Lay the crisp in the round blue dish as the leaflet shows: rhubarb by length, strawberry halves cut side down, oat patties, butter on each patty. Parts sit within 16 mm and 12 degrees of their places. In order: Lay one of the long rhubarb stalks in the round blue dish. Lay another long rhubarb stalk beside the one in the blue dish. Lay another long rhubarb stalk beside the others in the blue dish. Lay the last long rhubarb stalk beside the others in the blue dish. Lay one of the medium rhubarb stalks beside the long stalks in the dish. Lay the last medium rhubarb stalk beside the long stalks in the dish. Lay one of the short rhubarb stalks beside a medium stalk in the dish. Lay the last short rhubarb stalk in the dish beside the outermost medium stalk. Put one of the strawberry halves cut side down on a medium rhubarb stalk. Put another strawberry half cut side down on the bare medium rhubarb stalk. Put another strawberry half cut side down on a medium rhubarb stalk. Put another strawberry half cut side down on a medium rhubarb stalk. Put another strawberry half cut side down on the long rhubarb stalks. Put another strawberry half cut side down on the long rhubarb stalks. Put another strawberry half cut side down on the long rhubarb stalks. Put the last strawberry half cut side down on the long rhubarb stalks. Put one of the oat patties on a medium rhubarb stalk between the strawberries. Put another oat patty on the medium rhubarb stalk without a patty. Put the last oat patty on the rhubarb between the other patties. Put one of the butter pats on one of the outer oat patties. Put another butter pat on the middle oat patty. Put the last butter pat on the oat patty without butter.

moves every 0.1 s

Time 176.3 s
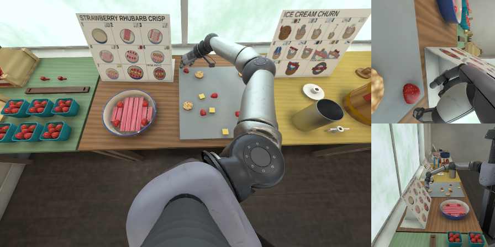C567 R502633396484588544406500466028t513511604i513567605m506537562r492534555e557573322 E474567

R499520499
R499511499
hold
hold
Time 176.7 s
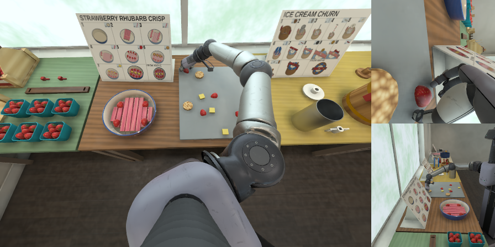C567 R502638397485588545405500468030t512510604i513568605m506537562r492534555e556575322 E474567

Ri500501501
hold
Rt501501501
Rt501506500i501495500
Rt501505500
hold
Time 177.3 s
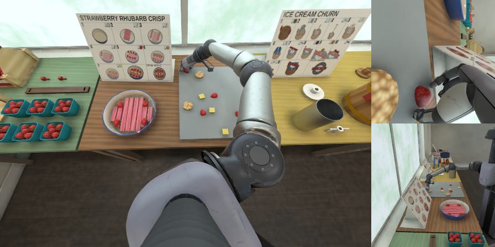C567 R501638397485588545405500468027t512512604i512567605m506537562r492534555e556575322 E474567

Rt501505500i500495500
Ri500495500
Ri500495500
Rt501504500i501494500
Rt501505500i501494500
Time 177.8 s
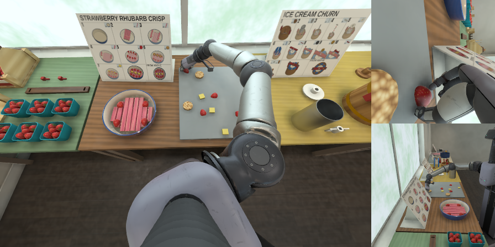C567 R501638397485588545405500468021t511515605i512562606m506537562r492534555e556575322 E474567

Rt501505500i501493500
Rt501505500i501493500
Rt501505500i501493500
Rt501505500i501492500
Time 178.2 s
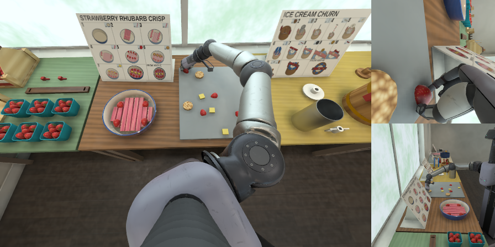C567 R501638397484588545405500468015t512520605i512559606m506537562r492534555e556575322 E474567

Rt501502499i501494498
Rt501506498i502490497m500500499r500500499
Rt501511497i502486496m500500497r500500497
Rt501512497
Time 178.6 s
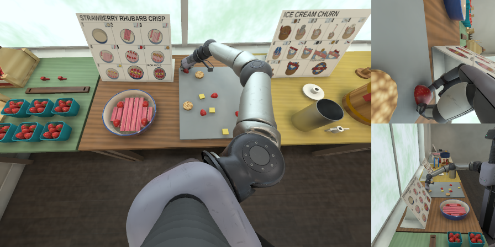C567 R501638397484588545405500468013t512521604i512556605m506537561r492534554e556575322 E474567

R501500499m500500497
R501496499m500500497r500500498
R501490500r500500498
R500483500500500499500
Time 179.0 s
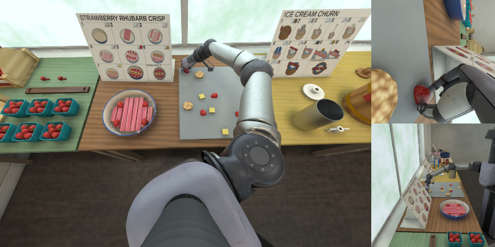C567 R502637396485588545405500468011t512522604i513555605m506537557r492534551e557574322 E474567

R499472498500501499500m500500497r500500498
R498461497500503499500
R496450494499505500500
R492442488499507500500t502511498m500501498r500501498e519472492
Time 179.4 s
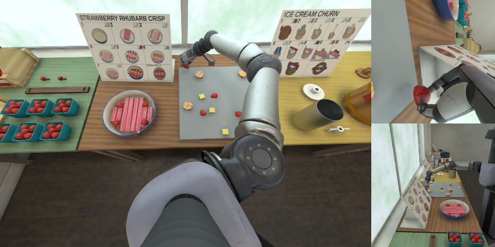C567 R501626396487588545405501470011t512522604i513555605m506537554r492534549e560568321 E474567

R485442479499508500500
R478447468499509500500
R471460457499509500500
R465476449499509500500t501511497r500501499
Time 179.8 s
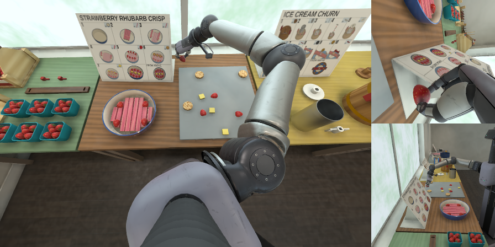C567 R495609388491589545402501480012t513522604i513555605m506538553r492535548e566558317 E474567

R461488444499509500500
R460495442499509500500e502479494
R459498441499509500500
R459499441499508501500
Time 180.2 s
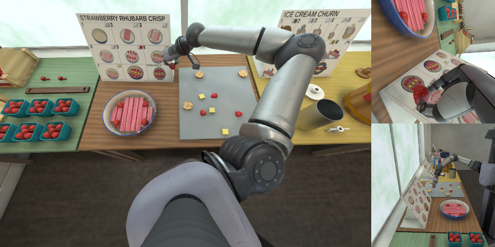C567 R483607370496589545401501490012t513522604i513555605m506538553r492536547e568551315 E474567

R460499441500508501500
R460500441500508501500e476474502
R460500441500509500500e471480505
R459500442500509500500e467487508
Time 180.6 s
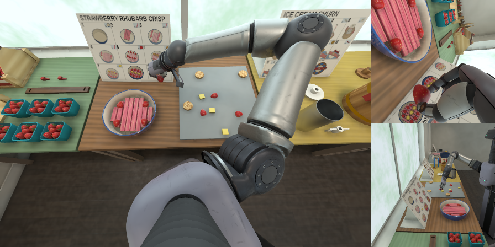C567 R470607351500589545400501499012t513522604i513555605m506538553r492536547e561542316 E474567

R459499442500509501500
R459500442500509501500
R459502442500509501500
R459505442500509501500
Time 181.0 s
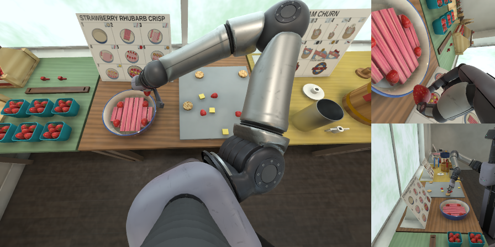C567 R457607333505589545400501509012t513522604i513555605m506538553r492536547e547538319 E474567

R460511443501509501500
R461517444501509501500
R465526449501509500500e430512498
R471534458501508500500e436521497
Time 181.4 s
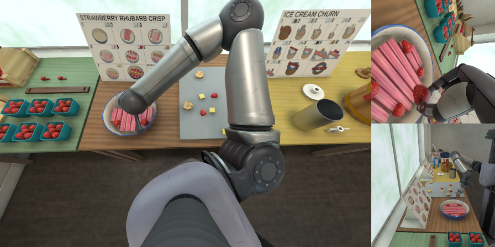C567 R445612315509588546402501519012t513522604i513555605m506538553r492536547e525538319 E474567

R479536470501507500500
R488532481501505501500
R494523490
R498513496
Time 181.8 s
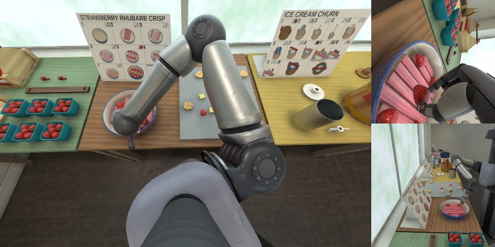C567 R439622307512588546403500525012t513522604i513555605m506538553r492536547e511545318 E474567

R500505499500501500500
hold
R500500499
hold
R500502499
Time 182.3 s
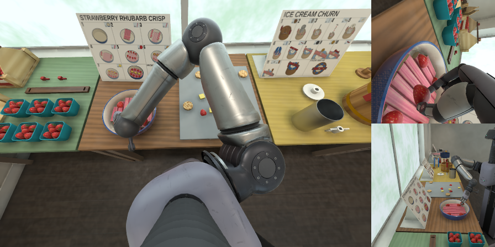C567 R439624307513588546404500526012t513522604i513555605m506538553r492536547e510546318 E474567

R500511500499500500500
R500522502498500500500
R500527502498499501500
R500526501498499501500
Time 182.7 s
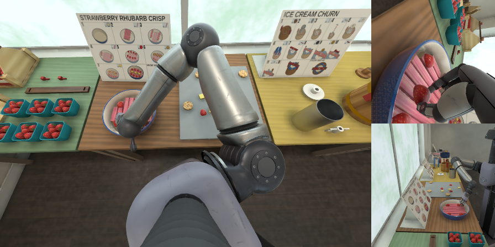C567 R439629308512589544403500526012t513522604i513555605m506538553r492536547e509549319 E474567

R501519500
R500513500
hold
hold
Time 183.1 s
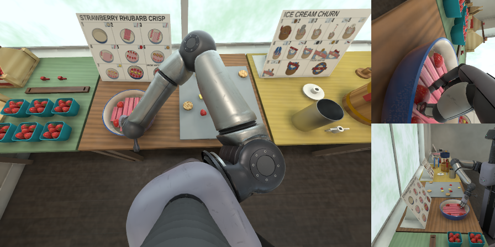C567 R439635308511589543403500526012t513522604i513555605m506538553r492536547e508553320 E474567

hold
R500500499
hold
Rt500511497r500501500
Rt500506499i501494499
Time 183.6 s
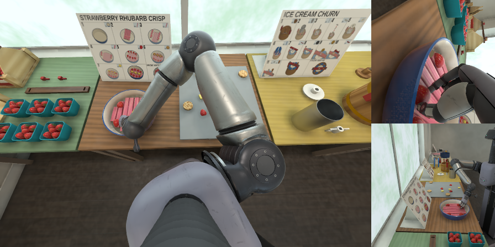C567 R439635308511589543403500526012t512522604i512555605m506538553r492536547e508553320 E474567

R500498500t501500500i500499500r500499500
R500495500t501498500i500501500r500499500
R500492500t500497500i500502500
R500487499t500497500i500504500
